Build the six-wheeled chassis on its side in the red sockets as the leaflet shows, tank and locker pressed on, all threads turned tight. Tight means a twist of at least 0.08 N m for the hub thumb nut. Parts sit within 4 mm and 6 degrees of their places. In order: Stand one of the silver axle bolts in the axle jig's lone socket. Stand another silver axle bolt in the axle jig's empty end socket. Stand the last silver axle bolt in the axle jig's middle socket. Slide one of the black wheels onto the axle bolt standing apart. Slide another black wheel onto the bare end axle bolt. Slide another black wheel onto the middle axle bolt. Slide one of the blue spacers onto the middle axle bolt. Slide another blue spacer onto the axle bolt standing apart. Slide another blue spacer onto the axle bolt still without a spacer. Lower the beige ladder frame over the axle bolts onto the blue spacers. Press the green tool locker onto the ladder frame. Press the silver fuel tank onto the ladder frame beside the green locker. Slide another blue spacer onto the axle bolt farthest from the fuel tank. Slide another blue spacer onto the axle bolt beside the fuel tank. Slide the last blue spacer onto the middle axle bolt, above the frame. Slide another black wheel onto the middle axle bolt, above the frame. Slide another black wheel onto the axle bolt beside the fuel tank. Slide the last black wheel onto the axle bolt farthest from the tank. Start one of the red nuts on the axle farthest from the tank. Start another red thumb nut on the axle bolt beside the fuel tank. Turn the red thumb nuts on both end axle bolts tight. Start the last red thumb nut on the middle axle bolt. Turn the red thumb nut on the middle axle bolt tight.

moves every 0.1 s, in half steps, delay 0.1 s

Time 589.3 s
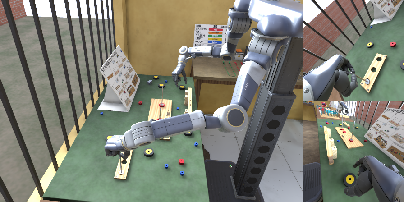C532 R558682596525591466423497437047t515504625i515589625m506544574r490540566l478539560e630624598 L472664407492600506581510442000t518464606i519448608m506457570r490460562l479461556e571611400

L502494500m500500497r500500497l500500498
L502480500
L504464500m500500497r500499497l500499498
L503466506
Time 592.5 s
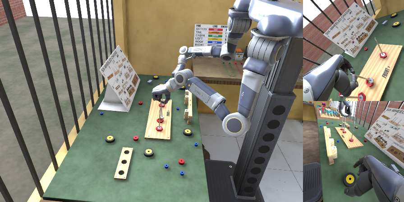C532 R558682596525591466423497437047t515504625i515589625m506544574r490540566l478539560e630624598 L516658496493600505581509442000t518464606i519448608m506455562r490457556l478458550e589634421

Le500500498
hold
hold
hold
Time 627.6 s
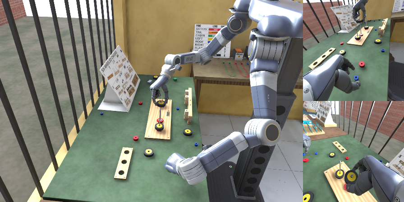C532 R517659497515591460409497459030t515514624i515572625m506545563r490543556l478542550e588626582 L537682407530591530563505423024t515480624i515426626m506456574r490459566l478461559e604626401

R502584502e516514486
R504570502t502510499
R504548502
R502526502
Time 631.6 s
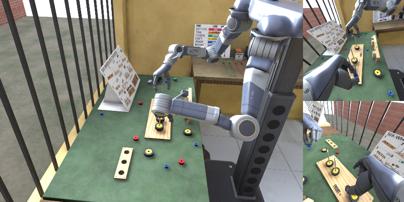C532 R521652528511591459406496465039t515509624i515584626m506543574r490540566l479539559e607626593 L525652459538591519535505406005t516469625i516443625m506456568r490459560l478460555e584624405

R520532623500506498500 L476476618500516502500
R520532621502508498500 L474478614500516502500
R518532620502508500500 L477482606502516500500
R518532620500506500500e527490513 L484500575502510500500
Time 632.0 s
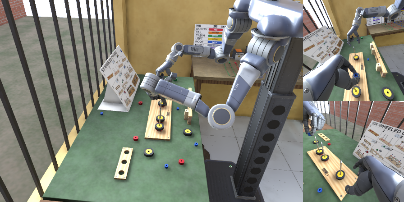C532 R524659555509591459404496471039t515509624i515584626m506543574r490540566l479539559e620627594 L519646485540591513521505402005t517469625i516442625m507456567r490459560l478460554e566618413

R520530623500506500500e518486518 L492516537502504502500
R520530621500508500500e510486517 L497516512502502502500
R518530618502508500500e502484520 L500508500t500494499i500505499
R518530618502508502500e492480523 L500504498
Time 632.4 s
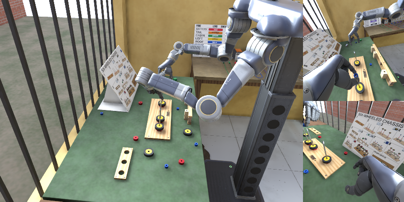C532 R528667583506590457403496476039t515509624i515584626m506543574r490540566l479539559e625625597 L517648497541590511515505401005t517469625i516442625m507456567r490459560l478460554e559615420

R518532618500506502500e483478526 Lm500500501
R518532616500506500500e473476529 L502500498i501506498r500500501l501500501
R515530606502506500500e467476527
R511534571502506500500e468484517
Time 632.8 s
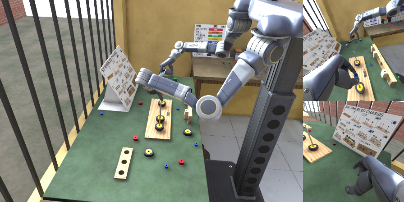C532 R532674610503590457402495481039t515509624i515584626m506543574r490540566l479539559e622620603 L517648497541591512515506401005t516469625i516442626m507456568r490459560l478460554e559616421

R509536533
R505526511
R502510500
hold
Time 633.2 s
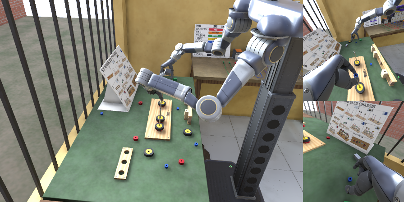C532 R533681620502590457401495484039t515510624i515584626m506543574r490540566l479539559e617618605 L517648497541591512516506401005t516469625i516442626m507456568r490459561l479460555e559616420

R502500498
R502500498
hold
hold
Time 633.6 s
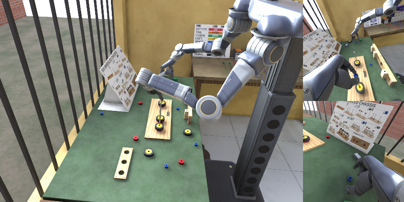C532 R533682620502591458401495484039t515510624i515584626m506543574r490540566l479539559e617618605 L517648497541591512516506401005t516469625i516442626m507456568r490459561l479460555e559616420

hold
R500498496 L502500496
R501498494 L503500494
hold
R502498496
hold
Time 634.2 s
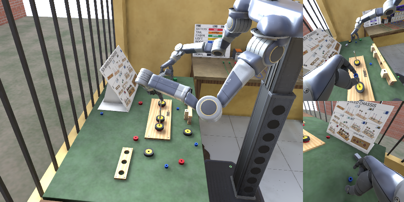C532 R533682620502591458401495484039t515510624i515584626m506543574r490540566l479539559e617618605 L517648496541591512516506401005t516469625i516442626m507456568r490459561l479460555e559616420

hold
R502496498t499505500i500495500 L500500500
R502494498t499501500i500496500
Rt500505500i501495500m500500499r500500499l500500499 L500498500
Rt500502500i500497500m500501500r500501500l500500501 L500500500
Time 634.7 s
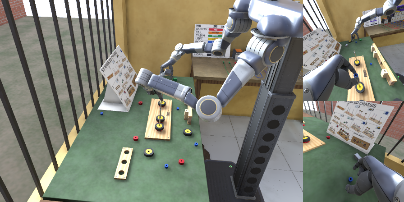C532 R533681620502591458401495484035t515512624i515580626m506543574r490540566l479539559e617618604 L517648497541591511516506401005t516469625i516442626m507456568r490459561l479460555e559616420

Rt500504500i500495500l500500501 L500512498
Rt500504500i500495500m500500501r500500501 L502530498
Rt500504500 L502554498e508510505
Rt500504500 L502576498e509512509
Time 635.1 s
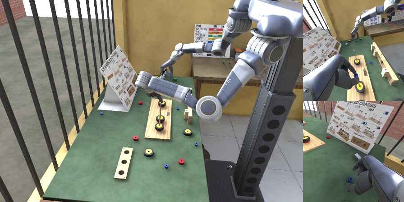C532 R533681620502591458401495484028t515516624i515575626m506544574r490540566l479539560e617618604 L516653497541591512516506401005t516469625i516442626m507456568r490459561l479460555e559617421

Ri500496499m500500499r500500499l500500499 L502590498
Rt500505499i500493499m500500497r500500497l500500497 L502594498
Rt500501500i500501500m499500500r500500499l501500500 L502576498
Rm500500501r500500501l500500501 L502548498
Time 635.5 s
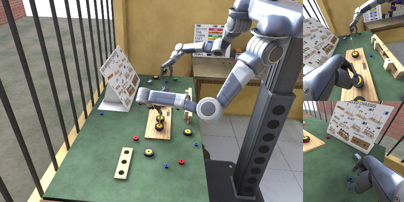C532 R533681620502591458401495484020t515521624i515570625m506543573r490540565l478539558e617618604 L516673497541590511515505401005t516469625i516442626m507456568r490459561l479460555e562620425

L500522498
hold
L502498498
hold
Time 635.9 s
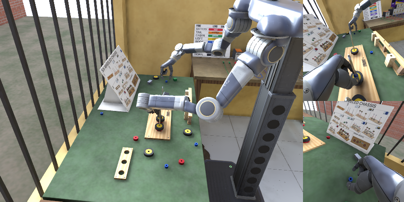C532 R533681620502591458401495484024t515520624i515574625m506543574r490540566l478539560e617618604 L516678497541590512515506401005t516469625i516442626m507456568r490459561l479460555e562621427

R500500498t500505500i499496500 Lt501495499i501504499
R502508498t500506500 Lt500498500i500501500
R504518498i500495500 L500496498t500501500i500499500
R504522498t500505500i500495500 L502494498t500502500i500498500
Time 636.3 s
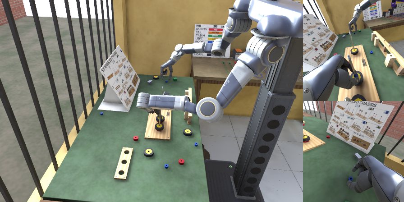C532 R533683620502591458401495484017t515525624i515571625m506543574r490540566l478539560e617618604 L516678497541591512516506401006t516469625i516441626m507456568r490459561l479460555e562621427

R502520498t500504500i500495500 L502494498t500504500i500497500
R502512498t500504500i500495500 Lt500504500i499496500
R500504498t500504500i500495500 Lt499510499i499488499m500500502r500500502l500500502
Rt500504500i501495500 Lt499508499i499488499m500501504l500501503
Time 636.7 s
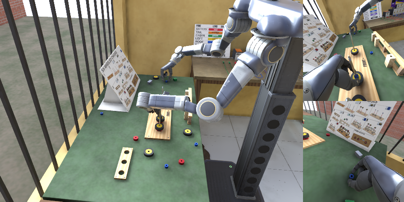C532 R533687620502590457401495484010t515529625i515565626m506543574r490540566l478539560e615619604 L516677497541591512516506401012t516474625i515438626m507456568r490459561l479460555e562621427

Rt500505500i501494500 Li500491500
Rt499505500i500494500 Lt500501500m500501503r500500502l500501503
Rt499506500i500494500 Lm500500503l500500502
Rt499505498i500496498r500500499l501500499 Lr499500502l500500501
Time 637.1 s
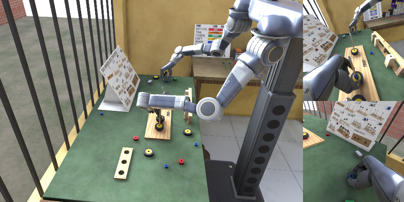C532 R533687620502591458401495484005t516532625i515560626m506543574r490540566l478539560e615619604 L516677497541591512516506401024t515480624i515426626m507457572r490459564l479461559e562621427

Rt500507497i501494497m500500497r500500497l501500497
Lr500501501
Rm500500497r500500497l500500497 Lr500501501
Ri501495499m500500497r500500497l500500498
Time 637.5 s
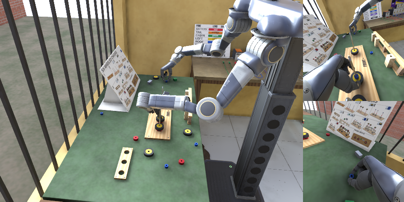C532 R533687620502591458401495484004t516532624i516559625m507544572r490540563l479539557e615619604 L516677497541591512516506401024t515480625i515426626m507457574r490459565l478461559e562621427

Lr500500501
Rt499505499i500496499m500500497r500501498l500501498
Rt499504499
hold
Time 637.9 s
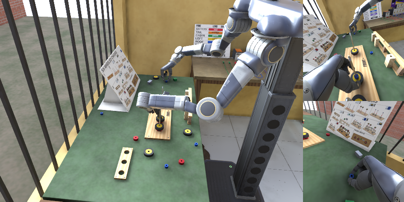C532 R533687620502591458401495484004t516532624i516559626m507544568r490541560l478540554e615619604 L516677497541591512516506401024t515480625i515426626m507457574r490460566l478461559e562621427

R502496498i501496499 L502494498
R501480492l500500501 L502474498
R500462482 L502446498
R495452449500496500500e531506495 L502414498e490480477
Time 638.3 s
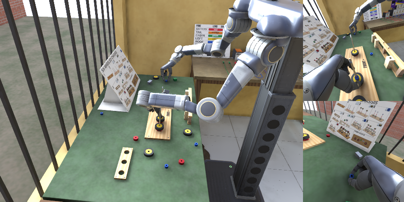C532 R533684619502591458401495484004t515532624i516560626m507544568r490541560l478540554e616619603 L516673497541591512515506401024t515480625i515426626m507457574r490460566l478461559e562621426

R489450414500492500500e531510489 L502390496e483472472
R486450398500490500500e526514483 L505386492e482472478
R487452394500490500500e518514484 L509396489500502500500e484474482
R485452392498490500500e509512487 L520424482500506500500e492482481
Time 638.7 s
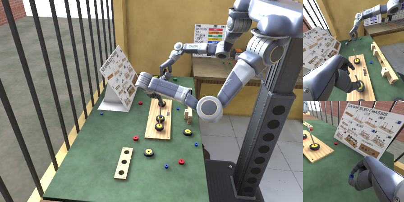C532 R530673600505591458403495478004t515532624i516560626m507544568r490541560l478540555e623622601 L517650496540591511515506401024t515480625i515426626m507457574r490460566l478461559e560616421

R485450394498490500500t501505499l501500500e501510490 L531456471500510498500
R485450394500490502500i500495498e493506493 L545492454500516498500
R485450392500490502500t501506499l501500499e486502497 L556524441500520498500
R487452392498490500500m500500499r500501499l500500499e476502500 L565548434500522500500
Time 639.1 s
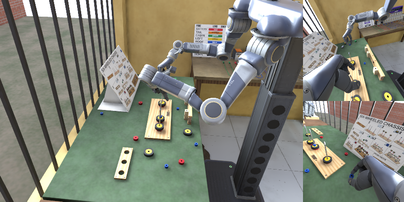C532 R527663577507591459404495471004t515532624i516559625m507544568r490541560l479540555e624624598 L525643488541591507506505400024t515480625i515426626m507457574r490460566l478461559e561615415

R487452394498490500500t501505499e468500503 L570564429500524500500
R485452394500492500500i500496499e459496504 L572570427500526498500
R485452394500492500500r500500501e451492505 L572572427500526500500
R486454398500490500500m500500501l500500501e445490504 L572570427500526500500
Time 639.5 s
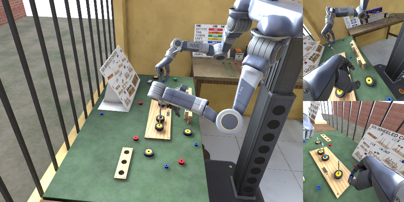C532 R523652553511591459407495464004t516533625i516560625m507544567r490542559l478540554e617624599 L540657472542591500488506401024t515480625i515426626m507457574r490460566l478461559e576622410

R489460410500492502500t501504499e446490500 L574570427498526500500e557506472
R492484439498496502500 L572568429498524500500e550496467
R497508470498498500500 L563566434500522500500e538488464
R501512488 L545560456500516500500e519488476
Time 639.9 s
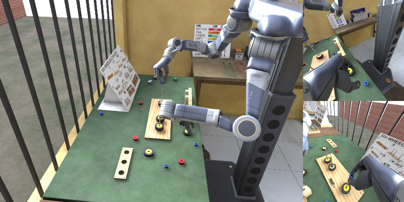C532 R521647536513591460409495459004t516533625i516560625m507544568r490542560l478540555e607622599 L555673456541591492470506405024t515480625i515426626m507457574r490460566l478461559e590625404

R502506498 L522550478498508500500
R502504502 L509530493
L502512498
hold
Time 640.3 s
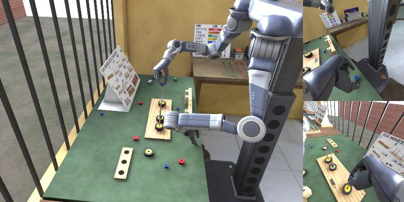C532 R521648535513590459409495459004t516533625i516560625m507544568r490542560l478541555e606623598 L560682451541591490465505407024t515480625i515426626m507457574r490460566l478461559e593624402

L502500500500500500500
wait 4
R502500502
L502500502
hold
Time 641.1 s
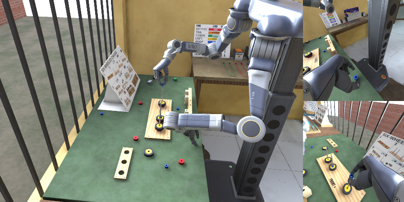C532 R521648536513590459409495459004t516533625i516560625m507544568r490542560l478541555e607623598 L560682452541591490465505407024t515480625i515426626m507457574r490460566l478461559e593624402

hold
hold
R504498502
hold
R504498502
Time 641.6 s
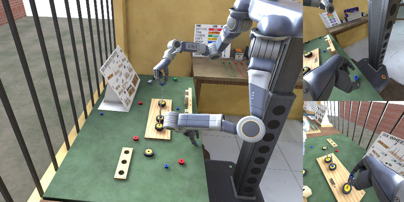C532 R521648536513590459409495459004t516533625i516560625m507544568r490542560l478541555e607623598 L560682452541591490465505407024t515480625i515426626m507457574r490460566l478461559e593624402

R504502500
R504514500
R502528500
R502552500
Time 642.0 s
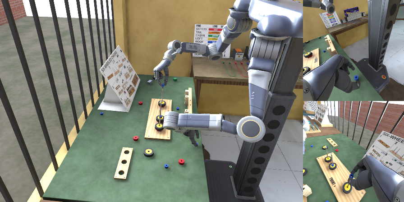C532 R521651536513590459409495459004t516533625i516560625m507544568r490542560l478541555e608623597 L560682452541591490465505407024t515480625i515426626m507457574r490460566l478461559e593624402

R502576500
R502592500e515522475
R502594500e510518477
R502574500
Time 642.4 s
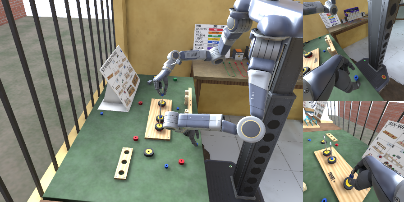C532 R521669536514590459409495459004t516533625i516560625m507544568r490542560l478541555e611628593 L560682452541591490465505407024t515480625i515426626m507457574r490460566l478461559e593624402

R502550500
R502524500
hold
R502498500t499504499
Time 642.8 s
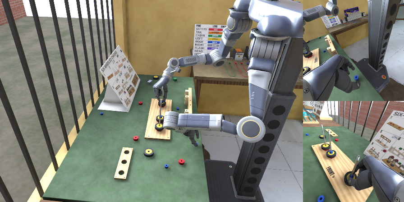C532 R521678536513590459409495459004t516533625i516560625m507544568r490542560l478541555e612630589 L560682452541591490465505407024t515480625i515426626m507457574r490460566l478461559e593624402

hold
Rt500503499i501497499 L502500500t500495500i500505500
Rt500501500i500499500 L502508500t500494500i500506500
R502496500t501499500i500501500 L502518502i500506500
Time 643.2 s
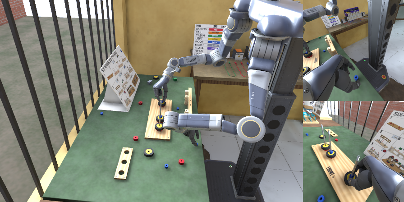C532 R521678536513590459409495459005t515532625i516560625m507544568r490542560l478541555e612630589 L560682452541591490465505407020t516478625i515429626m507457574r490460566l478461559e593624402

R502494500t501498500i500502500 L502522502t500495500i500506500
Rt501497500i500503500 L502518500t500495500i500506500
Rt500496500i499505500 L500510500t499495500i500506500
R502498500t499489500i499512500m500500502r500500502l500500502 L500504500t499495500i500506500
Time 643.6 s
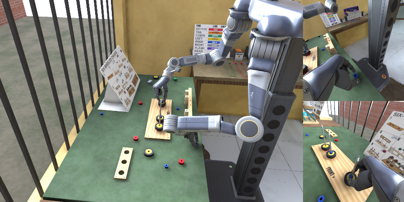C532 R521677536513590459409495459009t516530625i516563626m507544568r490542560l478541555e612630589 L560687452541591490465505407010t516471625i515436626m507457574r490460566l478461559e593625403

Rt499489500i499512500m500499504l501499503 L502502500t499495500i500506500
Rm500500505r500500502 Lt499494500i501507500
Ri500503500r500500502l501499503 Lt499497499i501503499
Rm499500502r500500502l500500502 Lt499492497i501507497m500500498r500500498l501500499
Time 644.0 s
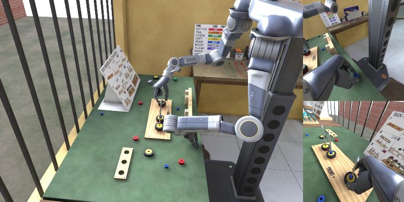C532 R521677536513590459409495459025t515519625i515575626m507543572r490542563l479540558e612630589 L559687452541591490465505407005t516469626i516441627m507457574r490460566l478461559e593625403

Lm500500497r500500497l501500497
Rm500500501r500499501l500500501 Lt499491498i501507498m500500497r500500497
R502494500r500499501 L502498500m500500497r500500497l500500497
R502474500 L502478500
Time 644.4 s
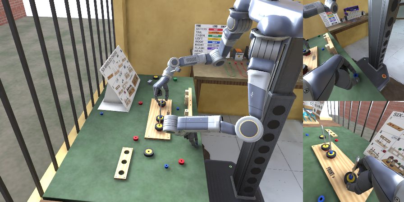C532 R521677536513590459409495459026t515518625i515575626m506543574r490541565l479539560e612630589 L559687452541591489465505407005t516469625i516442626m507456571r490460563l479461557e593625403

R502446500r500499501 L500454502500498500500t500493498m500500497r500499497l500499498
R502416500e489480529 L487430509500490500500i501507498m500500497
R504396500500498502500e480472538 L470418517500478500500m500500498e487486489
R506396499500492502500 L447422529500462500500e478490496
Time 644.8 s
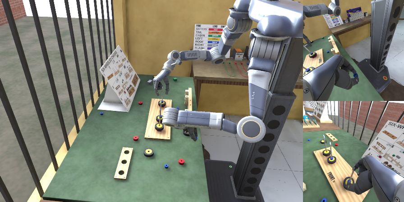C532 R521663536513591460409495459026t515518625i515575626m507543574r490540566l479539560e611628593 L557675453541591492470505405004t515468625i516442626m507456568r490459560l479460554e593624402

R508408497502486502500 L425434543500450500500e475496506
R512424497502478502500 L415440548500442500500e473498509
R516440498502472502500 L413442547502440500500e475498509
R522458496504464504500 L414442550502438500500t502493498e477498510
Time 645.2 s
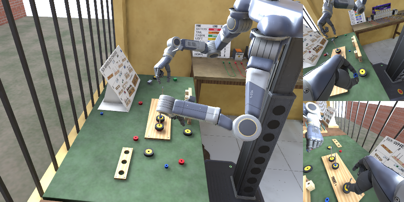C532 R523644536516591463415494448026t515518625i515575626m507543574r490540566l479539560e605620600 L540660463542591508509505401004t515468625i516442626m507456568r490459560l479460554e588623402

R526474497503458506500 L416444550500438500500t502492498i501508498e475496509
R528492497503450508500 L419446548500440500500m500500499e473494509
R533506495505444509500 L425452543502446502500r500499499e475494509
R535516494505440509500 L449478529502462502500l500500499
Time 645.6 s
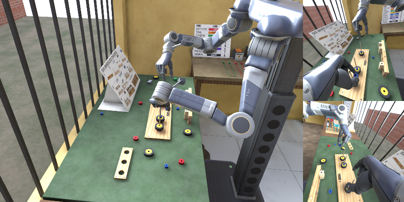C532 R529640536522594473439492421026t515518625i515575626m507543574r490540566l479539560e599615604 L521648475534590526552505415004t516468625i516442626m507456567r490459560l479460554e582621404

R537522494505438509500 L474506515500480502500
R539522494505438511500 L491514507500492502500
R541522494503438510500 L500508502t501494499i501506498
R539524494503438510500 Lm500500501r500500501l500500501
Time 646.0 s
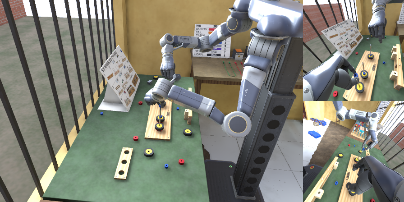C532 R537645535524596488483492402026t515518625i515575626m507543574r490540566l479539560e593612603 L515648478530590531563505422004t516468625i516442626m507456567r490458559l478460553e580622405

R539524496501436510500e467486493
R539524496499438510500e469486493
R539522496499438510500
R541522496497438510500
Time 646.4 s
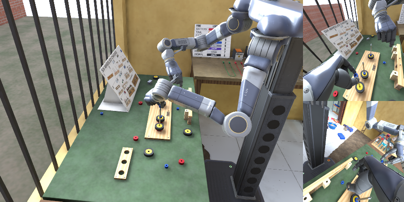C532 R545650534520598499531493405026t515518625i515575626m507543574r490540566l479539560e587610602 L515648478530590531563506422005t516468625i516442626m507456568r490458560l478460554e581622406

R541522496495438510500
R541524496493438509500
R538524498493438509500e477492490
R538524498493436509500e473486491
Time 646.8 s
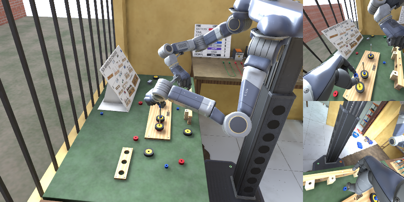C532 R554656534511599502572493431026t515518625i515575626m507543574r490540566l479539560e583610599 L515648478530590531563506422005t516468625i516442626m507456568r490458560l478460554e581622406

R538522498493436507500e468474497
R538522498493440507500e470474495
R534524500493446507500e481488492
R524530498495464506500
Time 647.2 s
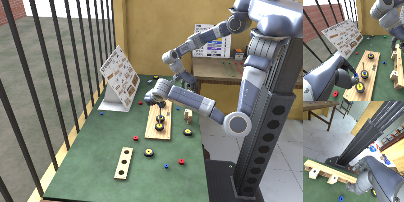C532 R561661533504600501596496473026t515518625i515575626m507543574r490540566l479539560e576605597 L515648478530590531563506422005t516468625i516442626m507456568r490458560l478460554e581622405

R514534499498482502500
R506524501
R502510502
hold
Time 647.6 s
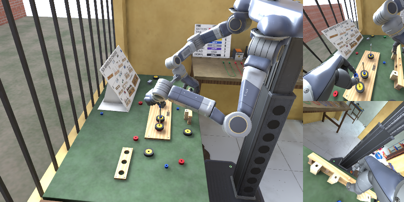C532 R564667533503600500599497486026t515518625i515575626m507543574r490540566l479539560e576607596 L515648478530590531563506422005t516468625i516442626m507456568r490458560l478460554e581622406

R502500500
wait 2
Rt500499500i500502500m500500501
Rt500493501i502509501m499501512
Rt500482501i504520501m498513534
Rt500475499i506522500m499544547
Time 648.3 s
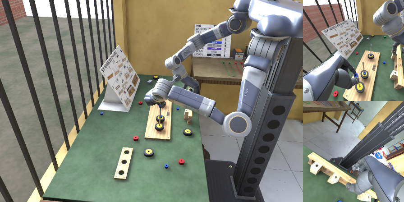C532 R564667533503600500599497486030t515516625i515579626m506543578r490540566l479539560e576607596 L515648478530590531563506422005t516468625i516442626m507456568r490458560l478460554e581622405

Rt500478497i506517498m501557536
Ri505511497m502542514
Rm501524501
hold
